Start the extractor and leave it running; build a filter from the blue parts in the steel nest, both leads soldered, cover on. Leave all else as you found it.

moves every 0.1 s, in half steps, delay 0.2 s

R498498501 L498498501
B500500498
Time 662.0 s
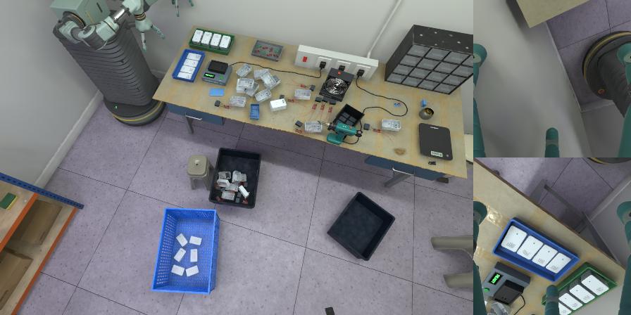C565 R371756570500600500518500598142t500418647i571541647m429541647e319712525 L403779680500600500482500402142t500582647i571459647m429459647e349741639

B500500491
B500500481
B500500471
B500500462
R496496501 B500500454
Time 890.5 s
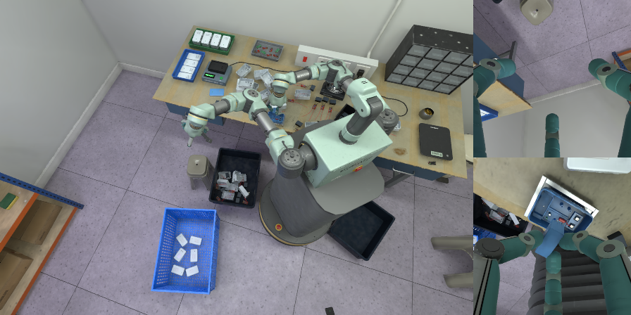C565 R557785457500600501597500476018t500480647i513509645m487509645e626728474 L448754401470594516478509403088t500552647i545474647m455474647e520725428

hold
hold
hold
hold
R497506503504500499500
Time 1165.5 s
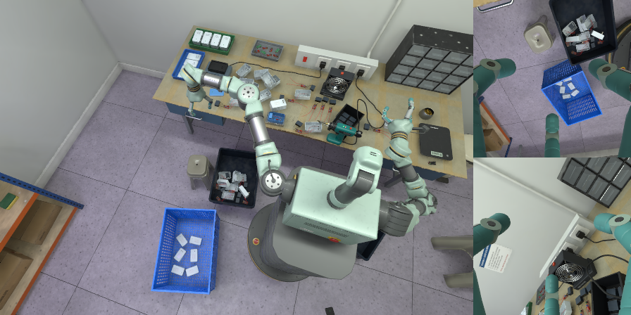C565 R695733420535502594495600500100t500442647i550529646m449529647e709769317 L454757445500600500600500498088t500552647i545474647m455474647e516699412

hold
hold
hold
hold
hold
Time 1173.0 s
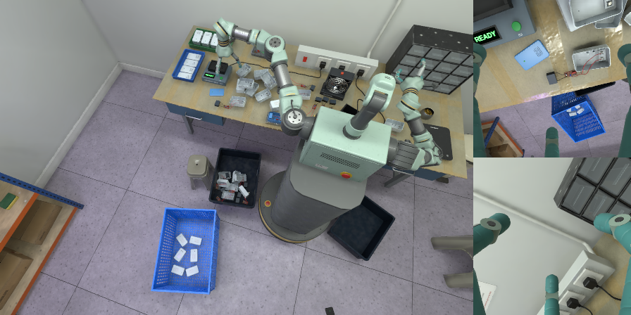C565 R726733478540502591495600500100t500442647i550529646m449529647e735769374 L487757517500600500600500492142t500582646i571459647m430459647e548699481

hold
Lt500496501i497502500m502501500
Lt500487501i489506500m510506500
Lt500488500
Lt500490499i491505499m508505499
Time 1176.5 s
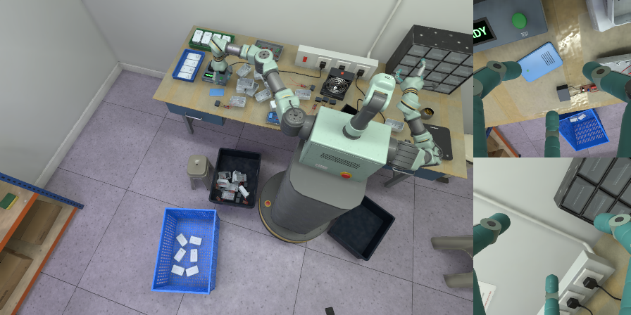C565 R726733478540502591495600500100t500442647i550529646m449529647e735769374 L477785517500600500600500496076t500546647i539477647m460477646e536719479

L480552497
L487540499502498499500
L490528497
hold
hold
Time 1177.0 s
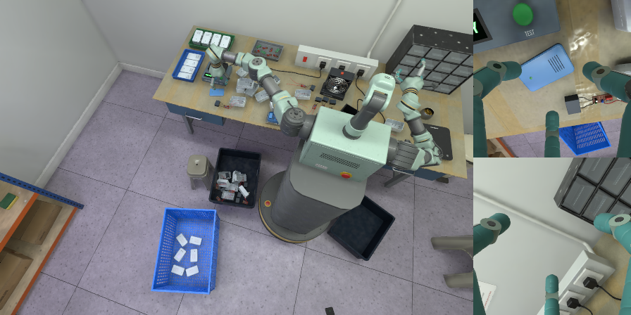C565 R726733478540502591495600500100t500442647i550529646m449529647e735769374 L473796518500600500600500497076t500546647i539477647m460477646e529726476

hold
L501498497
hold
hold
hold
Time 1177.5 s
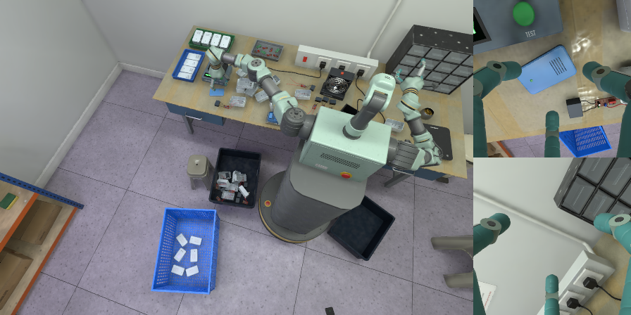C565 R726733478540502591495600500100t500442647i550529646m449529647e735769374 L473797518500600500600500497076t500546647i539477647m460477646e529726476

hold
hold
hold
hold
hold
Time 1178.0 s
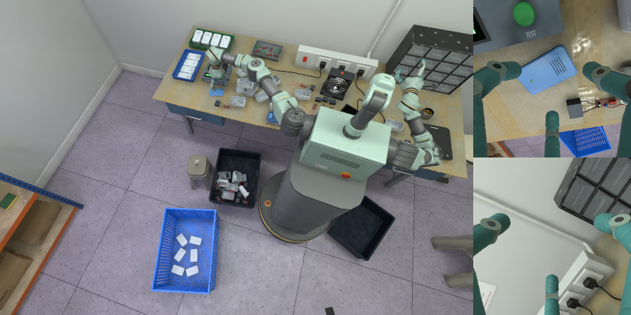C565 R726733478540502591495600500100t500442647i550529646m449529647e735769374 L473797518500600500600500497076t500546647i539477647m460477646e528727476

hold
hold
hold
hold
hold
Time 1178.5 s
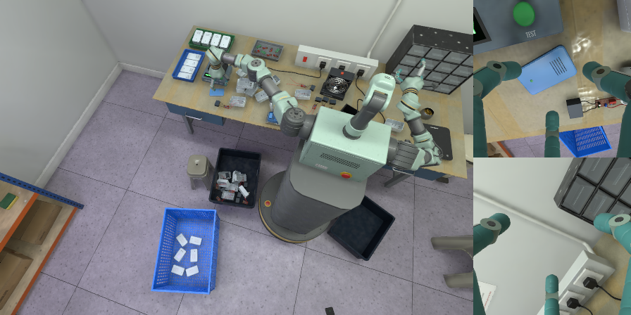C565 R726733478540502591495600500100t500442647i550529646m449529647e735769374 L473797518500600500600500497076t500546647i539477647m460477646e529727476

hold
hold
L500506494
L499520492
L498538488
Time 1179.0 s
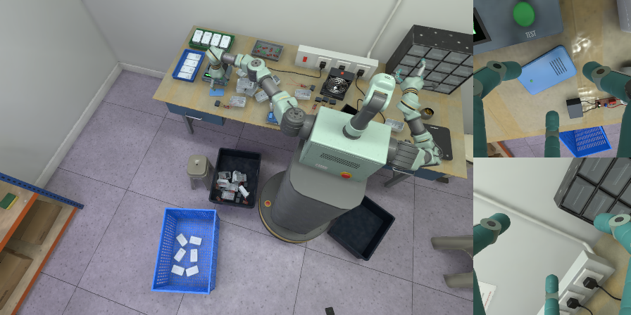C565 R726733478540502591495600500100t500442647i550529646m449529647e735769374 L473797518500600500600500497076t500546647i539477647m460477646e529727476

L497552486
L497554486
L498548490
L500538494
L500532496
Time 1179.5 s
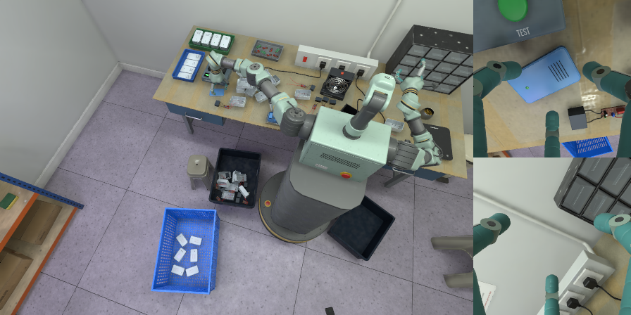C565 R726733478540502591495600500100t500442647i550529646m449529647e735769374 L472806516500600500600500497076t500546647i539477647m460477646e527732474

L501522497
L500514496
L501506497
hold
hold
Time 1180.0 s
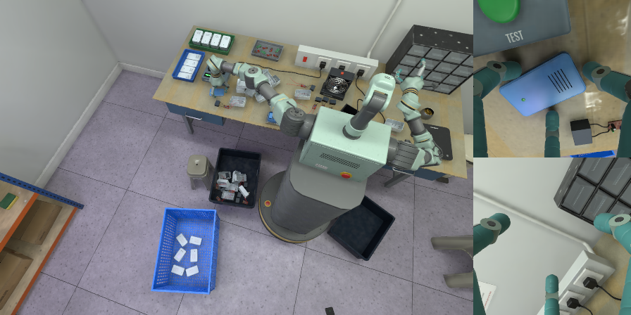C565 R726733478540502591495600500100t500442647i550529646m449529647e735769374 L472812516500600500600500497076t500546647i539477647m460477646e525736472

hold
hold
hold
hold
Lm500499501
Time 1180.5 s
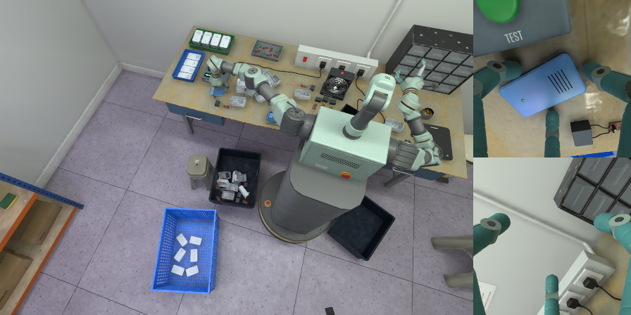C565 R726733478540502591495600500100t500442647i550529646m449529647e735769374 L472812516500600500600500497076t500546647i539477647m460477646e525737472

hold
Li501499500
L503498497500500500500i501500500
hold
hold
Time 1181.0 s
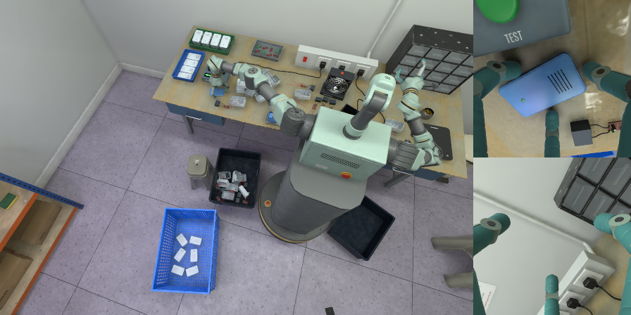C565 R726733478540502591495600500100t500442647i550529646m449529647e735769374 L472812516500600500600500497076t500546647i540477647m460477647e525737472

L501502497t500494495i495503495m505503495
L500504496t500490491i489506488m510506488
L500506496t500487487i489506487m510506487
L500504496t500490493i497501499m503502499
L501504497t500494500i495502503m505502503
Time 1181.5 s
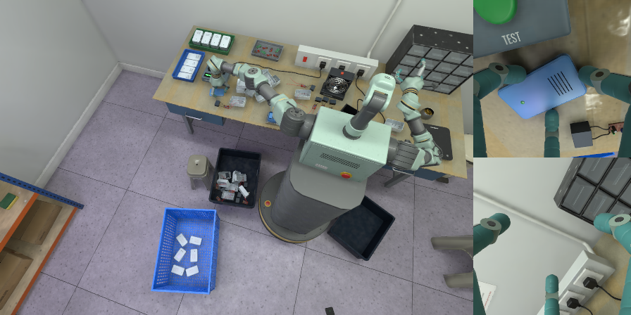C565 R726733478540502591495600500100t500442647i550529646m449529647e735769374 L472813516500600500600500497059t500538640i533482639m468481639e525737472

L501504497t500501505i494503503m507503503
L501506497t500501502i493503498m507503498
L501512497
hold
Li493504497m507504497
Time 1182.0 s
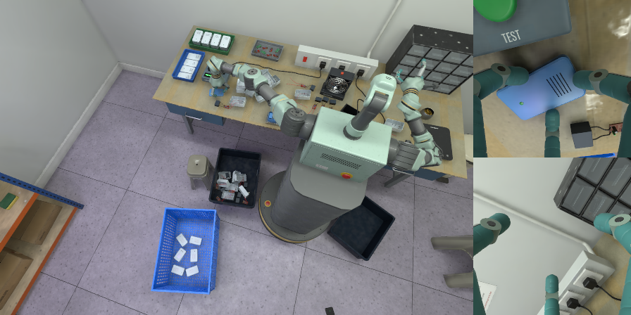C565 R727733477540502591495600500100t500442647i550529646m449529647e735769374 L472813516500600500600500498056t500533637i532482640m468482640e524737471

Lt500498500i492504497m508504497
Li491505497m509505497
Lt500497501i490505497m510505497
Lt500496500i489506496m511506496
Lt500495500i488507496m512506496
